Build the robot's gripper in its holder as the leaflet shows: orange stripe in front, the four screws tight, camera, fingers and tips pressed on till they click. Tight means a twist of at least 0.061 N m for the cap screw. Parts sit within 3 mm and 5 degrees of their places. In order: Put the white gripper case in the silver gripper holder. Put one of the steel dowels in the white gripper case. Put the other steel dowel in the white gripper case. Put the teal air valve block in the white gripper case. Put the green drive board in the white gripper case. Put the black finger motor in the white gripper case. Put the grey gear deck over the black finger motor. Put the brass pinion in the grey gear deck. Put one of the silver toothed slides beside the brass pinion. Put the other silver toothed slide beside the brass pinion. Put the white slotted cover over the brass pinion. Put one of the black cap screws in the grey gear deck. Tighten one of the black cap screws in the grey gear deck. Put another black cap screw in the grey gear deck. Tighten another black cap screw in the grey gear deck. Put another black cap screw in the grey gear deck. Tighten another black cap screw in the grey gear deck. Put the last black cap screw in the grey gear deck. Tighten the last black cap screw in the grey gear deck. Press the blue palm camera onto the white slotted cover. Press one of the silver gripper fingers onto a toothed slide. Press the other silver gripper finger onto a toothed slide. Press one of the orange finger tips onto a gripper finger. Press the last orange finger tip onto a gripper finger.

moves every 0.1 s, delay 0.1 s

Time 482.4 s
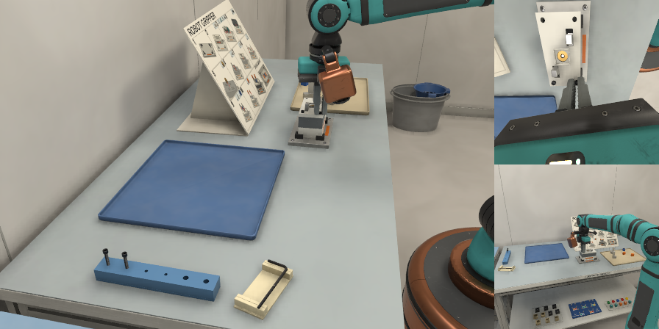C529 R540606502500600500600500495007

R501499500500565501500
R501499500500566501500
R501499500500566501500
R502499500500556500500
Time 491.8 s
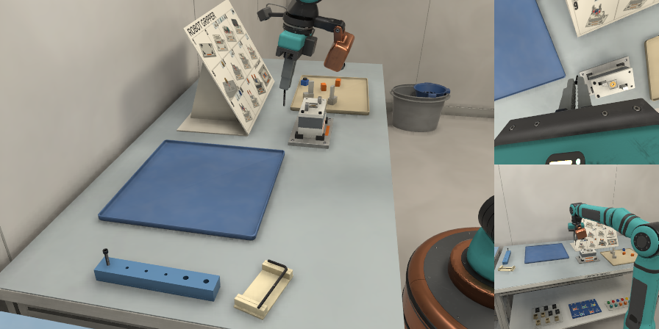C529 R520588501483598506533500594006

R538498559501506499500
R529498545501505499500
R520499531
R510501517
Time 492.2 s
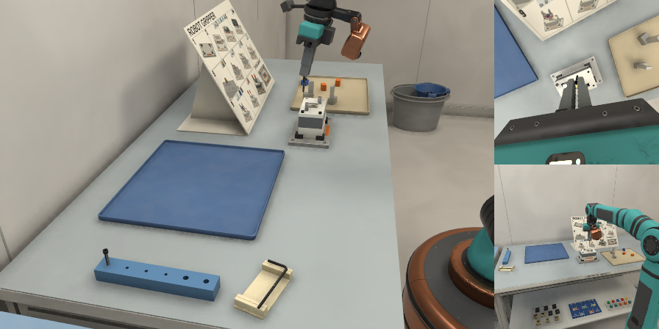C529 R533588523483598506539501592006

R504504507
R501505502
R501503500
hold
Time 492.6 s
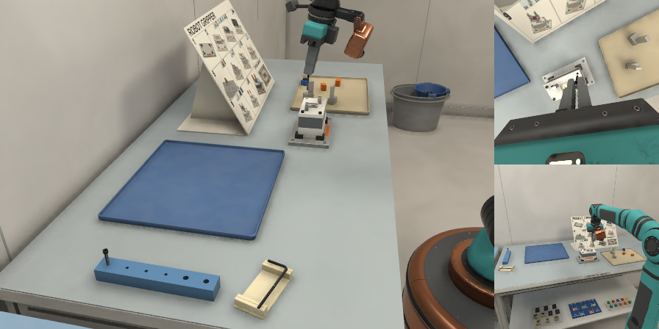C529 R535589527484598507541500591006

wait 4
R501499499
hold
hold
hold
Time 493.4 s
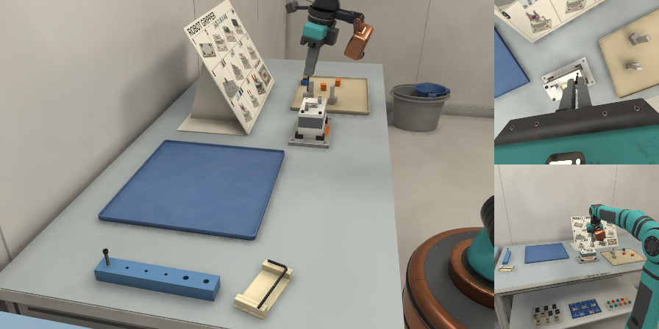C529 R535590527484598507540500591006

R501499500
R500501500
R500504500
R500506500500501500500
R501506500
R501506500
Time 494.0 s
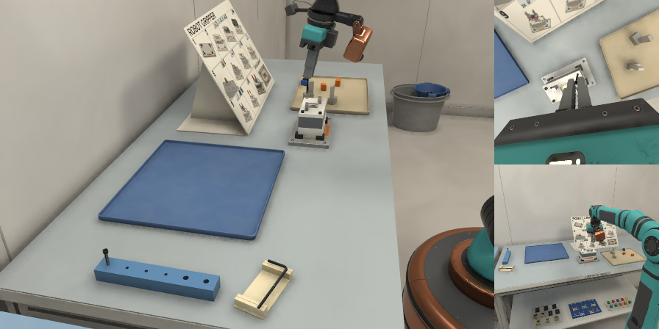C529 R535591527484598507541500591006

R501506500
R501506500
R501506500
R501506500
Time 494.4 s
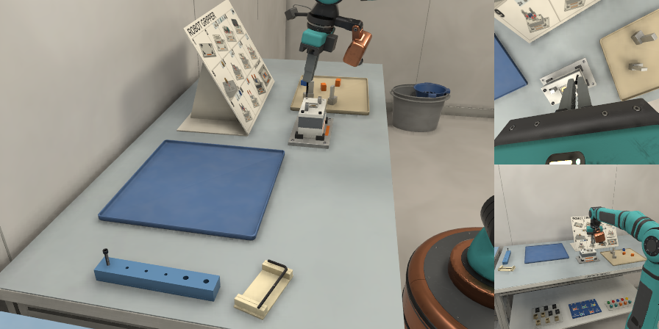C529 R535594527484598508541500591006

R501506500
R501505500
R501505500
R501506500
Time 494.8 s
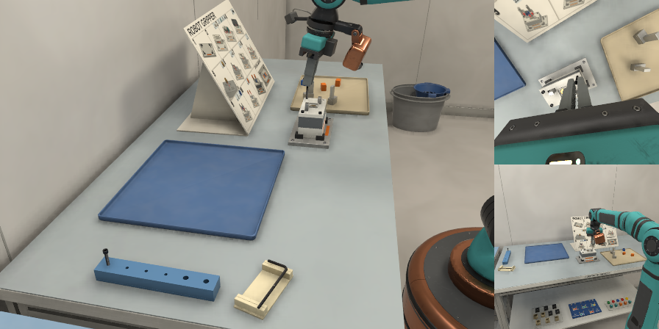C529 R535596527484598508541500591006

R501506500
R502506500
R502506500
R502506500
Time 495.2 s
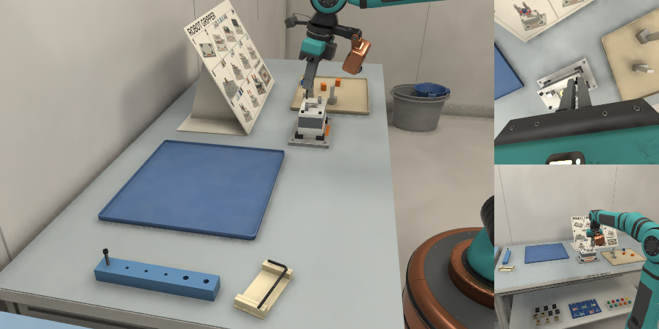C529 R535599527484598508541500591006

R501506500
R501506500
R501506500
R501506500
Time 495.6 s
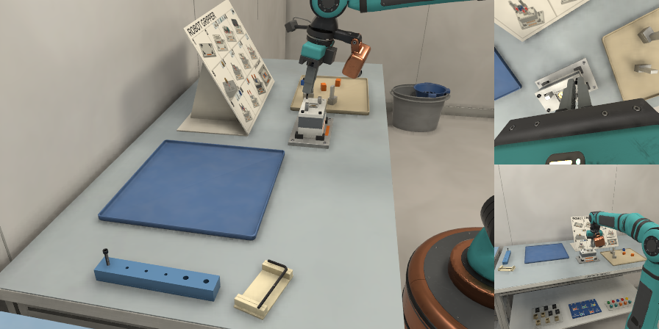C529 R535601527484598508541500591006

R501506499
R501506499
R501505500
R501503500
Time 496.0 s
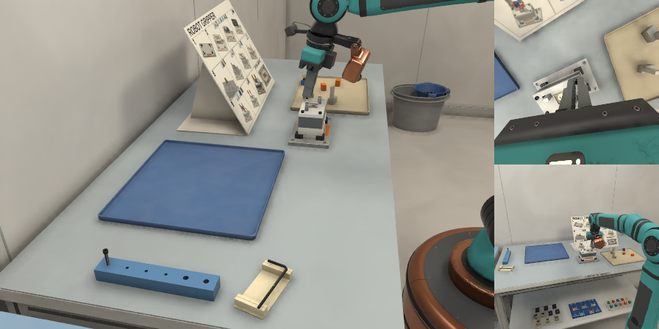C529 R535604527484598508541500591006

hold
hold
R501500500500500500514
R501500500500500500505
hold
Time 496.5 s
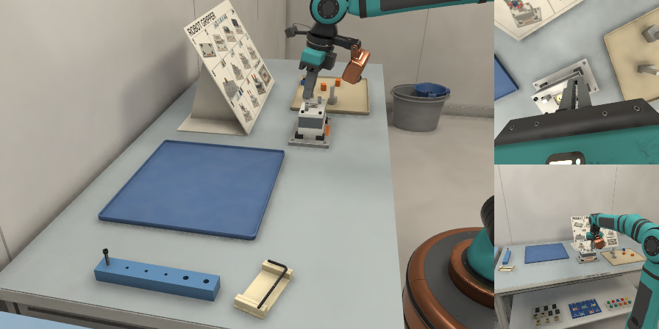C529 R535604527484598508541500591006

hold
R501499500499500499500
R501499500498500496500
R500499500497500493500
